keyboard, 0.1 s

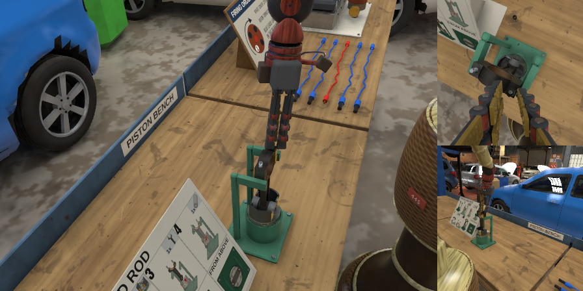R 93 519 629, -8 98 -18, -7 18 98, 21. Base. Camera 814, -3 65 76, 100 5 0

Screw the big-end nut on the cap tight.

> a1 w1 i1 q12 j2
